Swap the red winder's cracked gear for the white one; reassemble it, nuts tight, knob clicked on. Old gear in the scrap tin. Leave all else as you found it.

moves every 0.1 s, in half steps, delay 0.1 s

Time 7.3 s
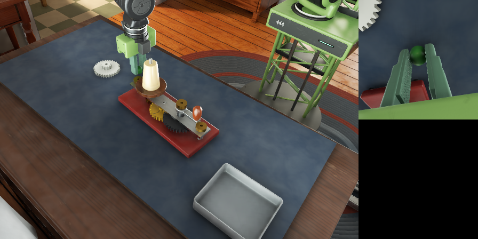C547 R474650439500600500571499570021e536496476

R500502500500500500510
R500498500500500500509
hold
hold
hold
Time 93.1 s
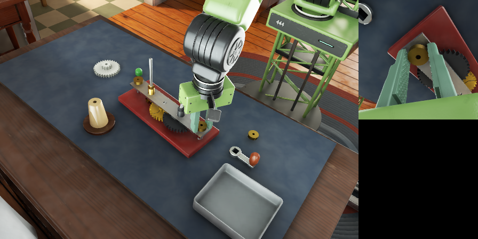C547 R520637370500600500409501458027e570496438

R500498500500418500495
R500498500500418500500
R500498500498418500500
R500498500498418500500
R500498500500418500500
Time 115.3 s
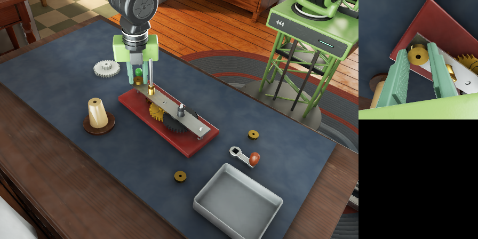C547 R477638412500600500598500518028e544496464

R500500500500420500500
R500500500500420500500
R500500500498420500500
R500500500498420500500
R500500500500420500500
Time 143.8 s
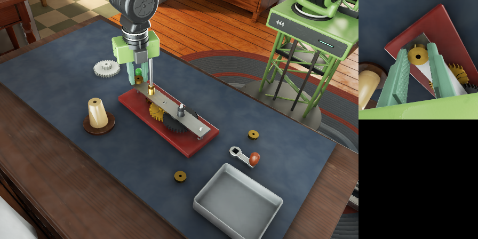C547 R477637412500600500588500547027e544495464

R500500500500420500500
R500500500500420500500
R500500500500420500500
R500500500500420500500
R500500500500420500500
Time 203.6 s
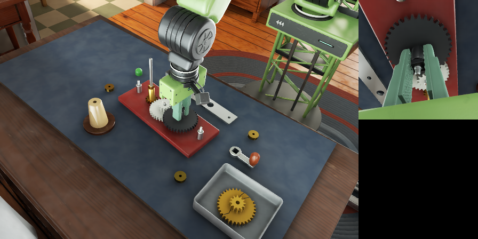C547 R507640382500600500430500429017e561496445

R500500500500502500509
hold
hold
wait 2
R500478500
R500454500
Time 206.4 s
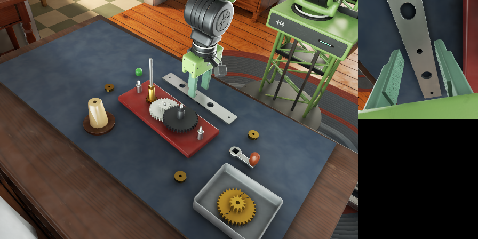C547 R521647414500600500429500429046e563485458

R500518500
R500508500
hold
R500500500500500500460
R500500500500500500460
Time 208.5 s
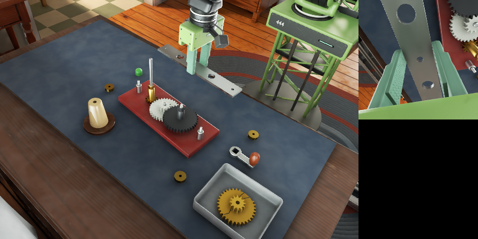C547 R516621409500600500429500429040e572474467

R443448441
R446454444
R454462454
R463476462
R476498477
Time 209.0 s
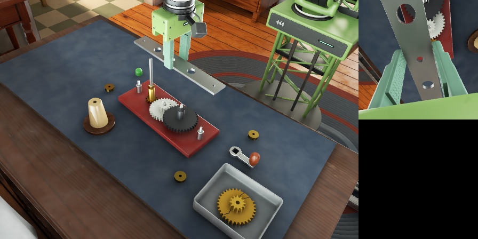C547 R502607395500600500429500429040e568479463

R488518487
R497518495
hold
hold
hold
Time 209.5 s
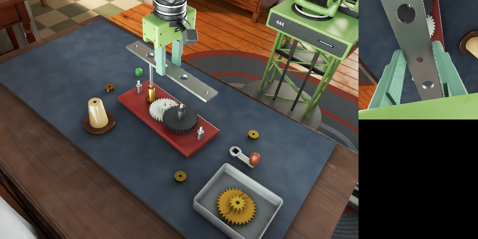C547 R498609391500600500429500429040e566482460

hold
R500512500
R500528500
R500546500
R500556502
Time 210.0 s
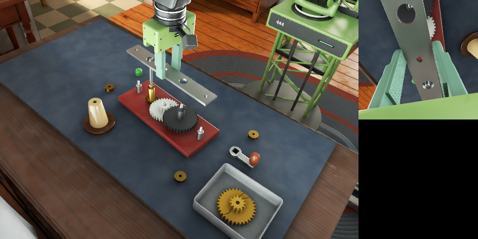C547 R498613391500600500429500429040e565483459

R500566500
R500564500
R500550500
R500536500
R500518500
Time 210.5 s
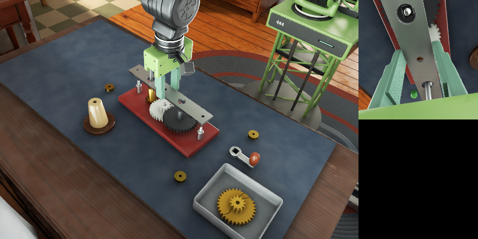C547 R498628391500600500429500429040e560490454

hold
hold
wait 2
R500502500
R500506500
R500508502
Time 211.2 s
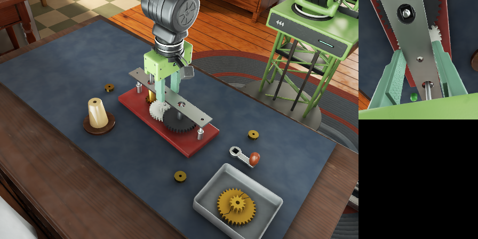C547 R498631391500600500429500429040e559491454

R500510502
R500510500
R500510498
R502510500
R500510500
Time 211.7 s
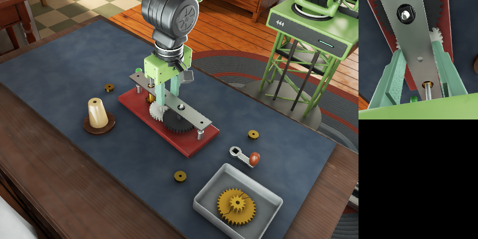C547 R498633391500600500429500429040e558492453

R500510500
R500510500
R500510500
R500510500
R500510500
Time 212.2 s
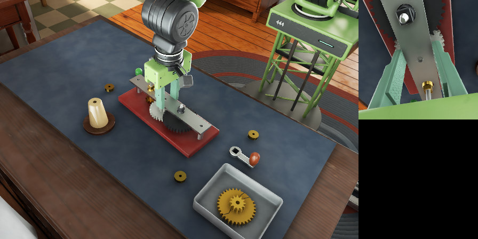C547 R498637391500600500429500429040e557494452

R500510500
R500510500
R500510500
R500508500
hold
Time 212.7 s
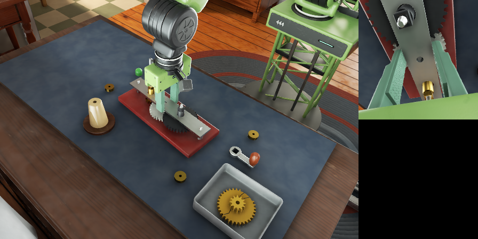C547 R498640391500600500429500429040e556495451

hold
R500500500500500500510
R500500500500500500507
hold
hold
hold
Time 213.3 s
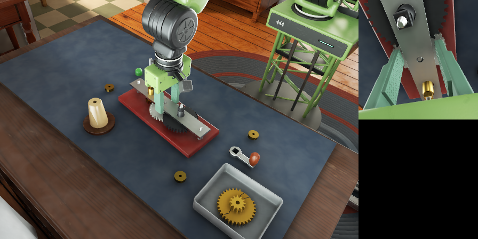C547 R498640391500600500429500429047e556496450

hold
R500476500
R500452500500498500500
R490436500500492500500
R476440495500482500489
R459466492500466500500
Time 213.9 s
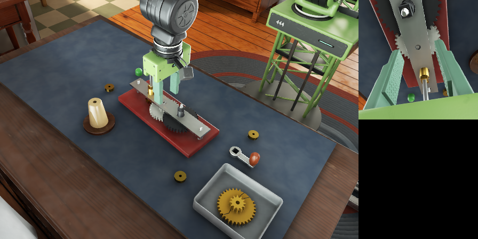C547 R497629391500600500433500426047e558492453

R444496486500452500500
R426520481500440500500
R420520482500432500500
R421520486500432500500
R429520490500436500500
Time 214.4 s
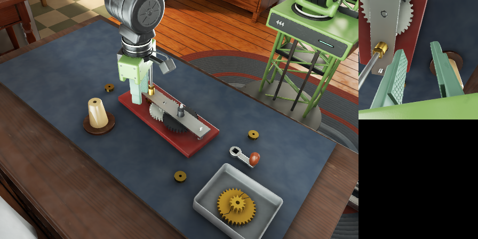C547 R479630387500600500478500402036e550499452

R439518500500438500500
R442520513500438502500
R450520527500436502500
R459518539500436500500
R467518552500438500500
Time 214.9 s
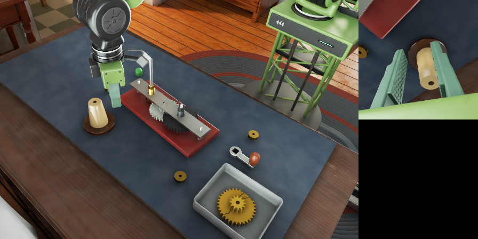C547 R463635390500600500537500407036e539509452

R473516562500438500500
R477518571500436500500
R478520577500432500500
R481518574500436500500
R483516564500446500500
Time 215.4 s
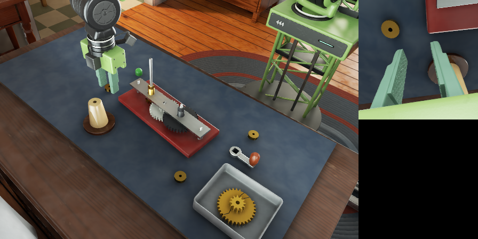C547 R456640409500600500584500445036e533508461

R488512549500460500500
R492508531500472500500
R497504516500486500500
hold
hold
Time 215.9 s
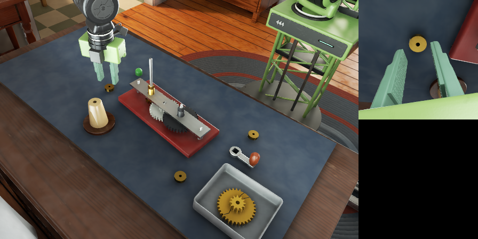C547 R454642419500600500596500470036e530507467

hold
hold
R500520500
R500538500
R498542500
R500530500
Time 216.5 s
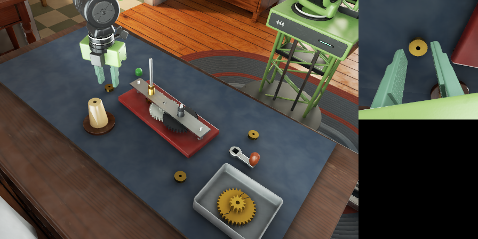C547 R454647418500600500595500470036e529509467

R500516500
R500508500
hold
R500500500500498500464
hold
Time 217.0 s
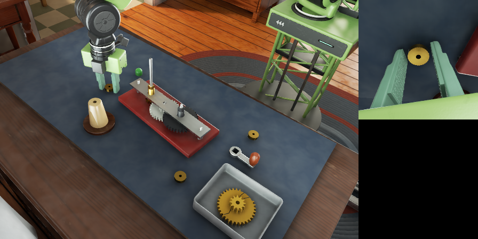C547 R454651419500600500595500470036e527512466

hold
hold
hold
hold
hold
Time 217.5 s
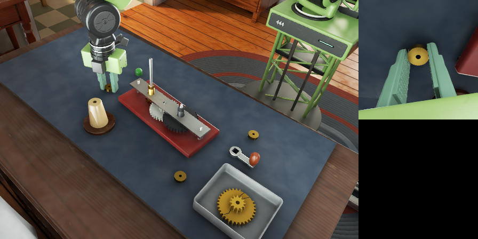C547 R454651418500600500596500471027e527512466

hold
R500480498
R502460498500494500500
R511450498500476500500
R517458497500456500500
R524470495500442500500
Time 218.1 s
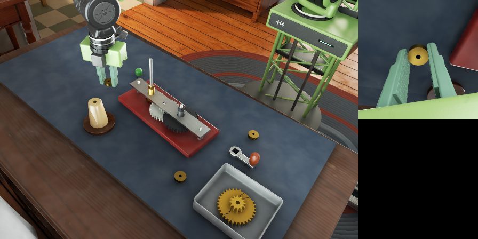C547 R455644418500600500598500478026e530507467

R526482493500434500500
R528486491500430500500
R528488493500428500500
R528488493500428500500
R528488493500428500500
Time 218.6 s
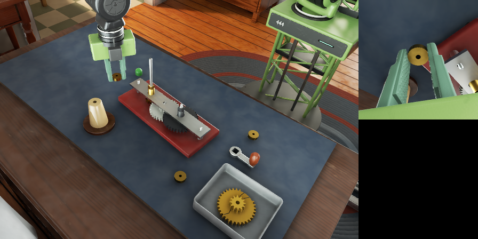C547 R462639416500600500592500539026e536502467

R528486493500428500500
R526486493500430500500
R528488493500430500500
R528488491500428500500
R528486491500428500500
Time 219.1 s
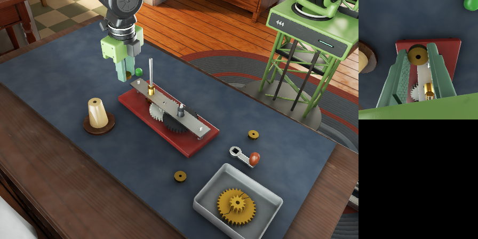C547 R469635415500600500548500588026e541497466

R526488493500430500500
R523488497500440500500
R519492496500452500500
R513504497500468498500
R507514497500482498500
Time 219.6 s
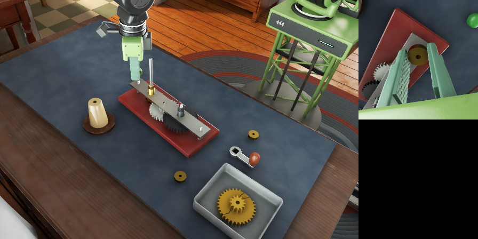C547 R476632413500600500490500600026e546493466

R502512498500492500500
R502504500
hold
hold
hold
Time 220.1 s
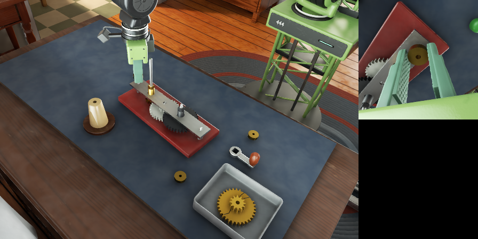C547 R477634413500600500482500598026e545494465

hold
R500502500
R500506500
R500508498
R500508498
R500508500
R500510500
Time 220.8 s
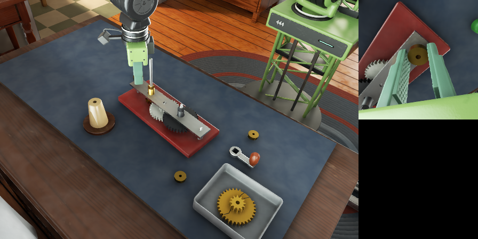C547 R477636412500600500482500598026e545495464

R500508500
hold
hold
hold
R500502500500534500500
R500502500500568500500
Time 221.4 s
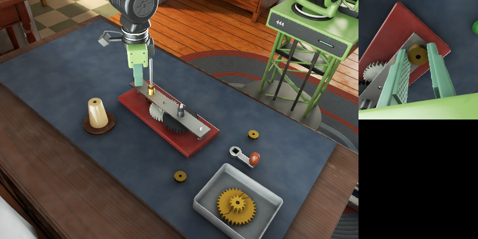C547 R477637412500600500482500598026e544495464

R500502500500582500500
R500502500500582500500
R500502500500582500500
R500502500500582500500
R500502500500584500500
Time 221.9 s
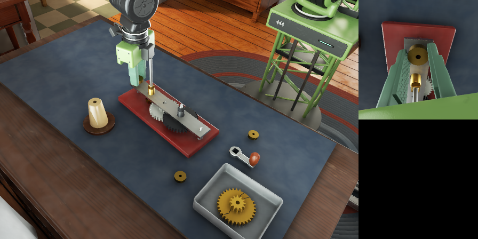C547 R477637412500600500550500586026e544495464

R500502500500584500500
R500502500500582500500
R500502500500582500500
R500502500500582500500
R500502500500582500500
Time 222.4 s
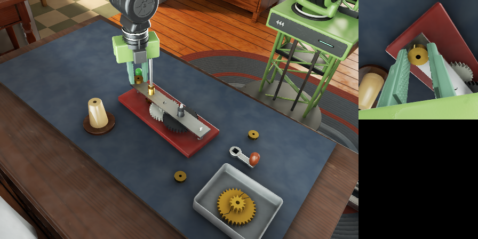C547 R477637412500600500597500526026e544495464

R500502500500546500510
R500502500500480500507
R498500500500436500500
R500498500500422500500
R500500500500418500500
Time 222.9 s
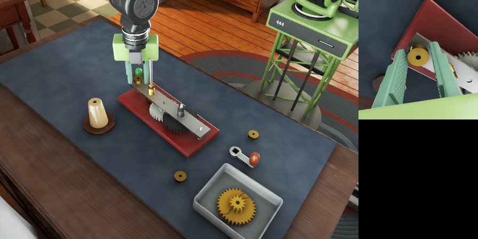C547 R477637412500600500599500513034e544495464

R500500500500418500500
R500500500500420500500
R500498500500420500500
R500500500500420500500
R500500500500420500500
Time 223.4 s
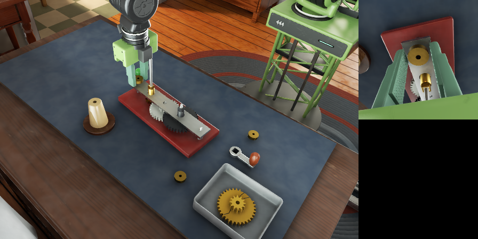C547 R477637412500600500562500578034e544495464

R500500500500420500500
R500500500500420500500
R500500500500432500490
R500500500500488500500
R500500500500548500500
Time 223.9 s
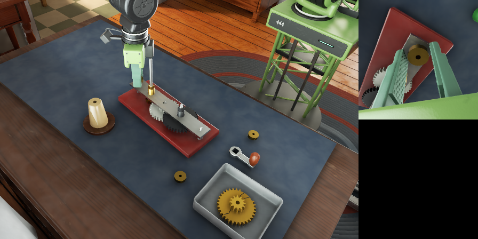C547 R477637412500600500495500600033e544495464

R500500500500576500500
R500500500500580500500
R500500500500580500494
R500500500500580500500
R500500500500580500500
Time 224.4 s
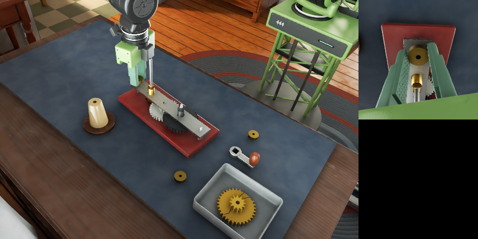C547 R477637412500600500547500588027e544495464

R500500500500580500500
R500500500500580500500
R500500500500580500500
R500500500500580500500
R500500500500580500500
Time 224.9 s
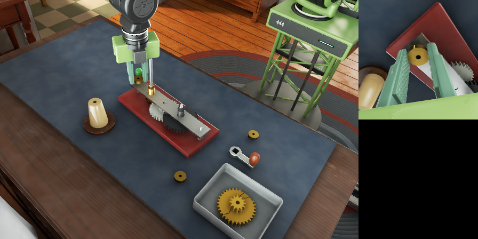C547 R477637413500600500597500525027e544495464

R498500500500544500510
R498500500500480500506
R498500498500436500500
R500500500500422500500
R502500500500420500500
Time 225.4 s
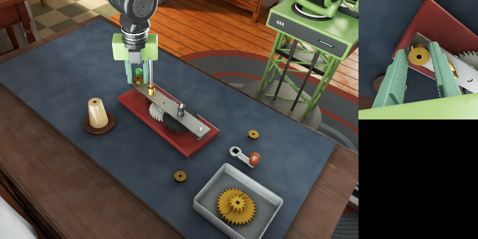C547 R477637412500600500599500513033e544495464

R500500500500418500500
R500500500500418500500
R500500500500420500500
R500498500500420500500
R500500500500420500500
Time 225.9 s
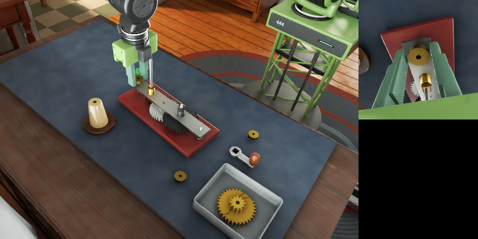C547 R477637412500600500563500578033e544495464

R500500500500420500500
R500500500500420500500
R500500500500432500491
R500500500500488500500
R500500500500548500500
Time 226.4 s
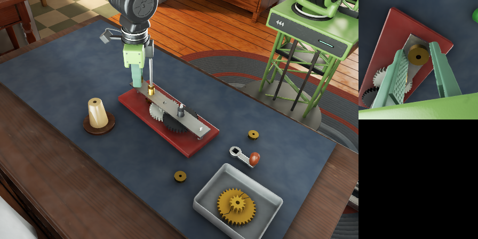C547 R477637412500600500495500600032e544495464

R500500500500576500494
R500500500500580500500
R500500500500580502500
R500500500500580502500
R500500498500580500500
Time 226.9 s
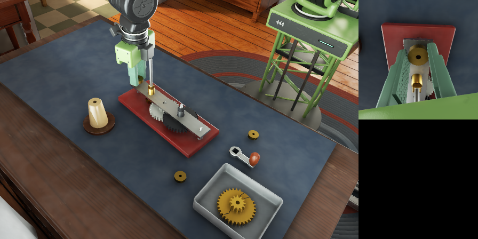C547 R477637413500600500553500585027e544495464

R500500498500580500500
R500500498500580500500
R500500498498580500500
R500500498500580500500
R498500498500580500500
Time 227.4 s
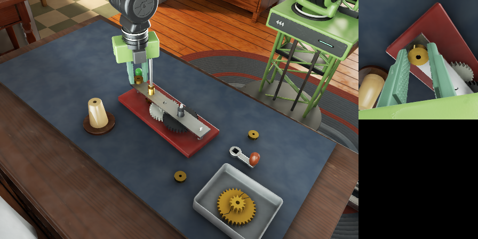C547 R477637413500600500597500525027e544495464

R498500498500544500510
R498500498498480500506
R498500498498436502500
R500500500500420502500
R500500500500418500500
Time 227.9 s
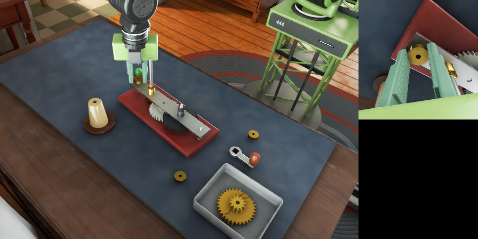C547 R477637412500600500599500513027e544495464

R500500500500418500500
R498500500500420500500
R500500500500420500500
R500500500500420500500
R500500500500420500500
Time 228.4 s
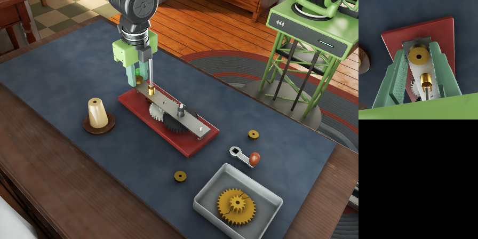C547 R477637412500600500563500578033e544495464

R500500500500420500500
R500500500500420500500
R500500500500430500491
R500500500500486500500
R500500500500548500500
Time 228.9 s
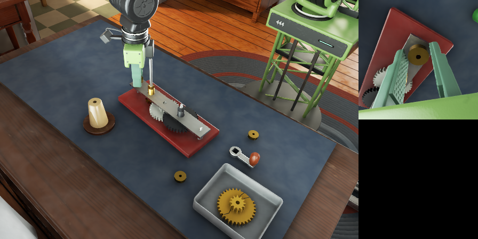C547 R477637412500600500495500600032e544495464

R500500500500576500494
R500500500500580500500
R500500500500582500500
R500500500500582500500
R500500498500580500500
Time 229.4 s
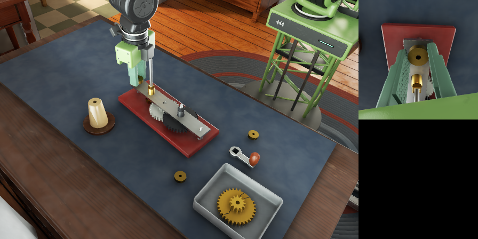C547 R477637413500600500553500585027e544495464

R500500498500580500500
R500500498500580500500
R500500498500580500500
R500500498500580500500
R498500498500580500500
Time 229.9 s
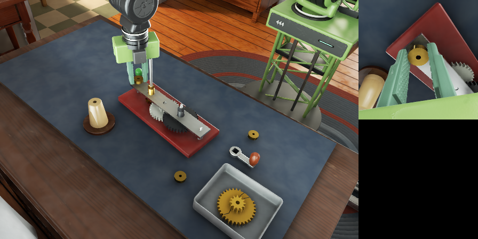C547 R477637413500600500595500532027e544495464

R498500498500544500510
R498500498500480500506
R500500498498434500500
R500500500498420500500
R500498502500420500500
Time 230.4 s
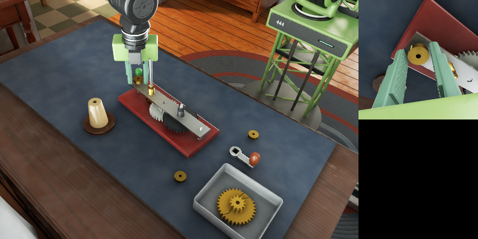C547 R477637412500600500599500513033e544495464

R500500500500420500500
R500500500500420500500
R500500500500420500500
R500500500500420500500
R500500500500420500500
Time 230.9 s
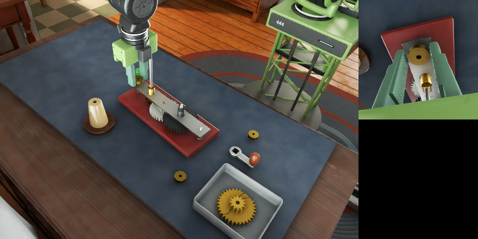C547 R477637412500600500563500578033e544495464

R500500500500420500500
R500500500500420500500
R500500500500426500500
R500500500500454500500
R500500500500484500500
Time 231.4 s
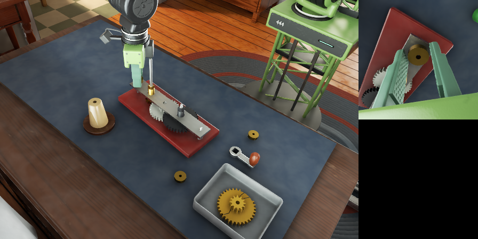C547 R477637412500600500494500600033e544495464

hold
hold
R500500500500534500491
R500500500500566500500
R500500500500578500500
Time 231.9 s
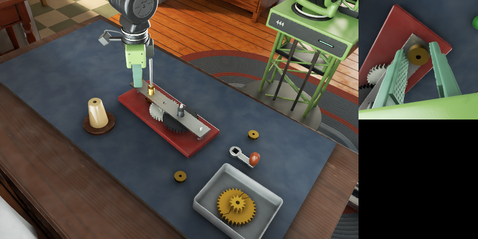C547 R477637412500600500496500600030e544495464

R500500500500580500495
R500500500500580500500
R500500500500580500500
R500500498500582500500
R500500498500582500500
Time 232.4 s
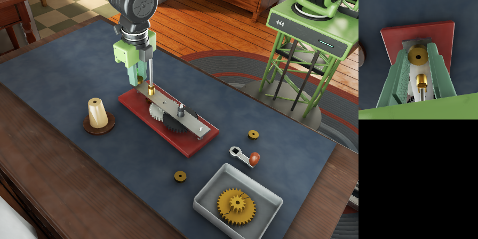C547 R477637413500600500565500576027e544495464

R500500498500580500500
R500500500500580500500
R498500498500580500500
R498500498500580500500
R498500498500544502510
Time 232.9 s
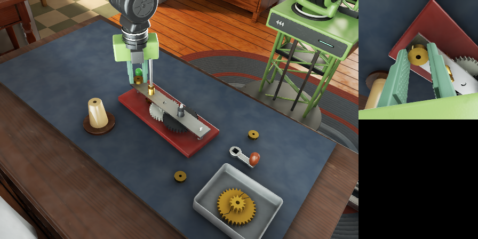C547 R477637413501600500600499510027e544495464

R498500498500480502507
R498500498500434500500
R500500500500420500500
R500500500500420500500
R502500500500420500500
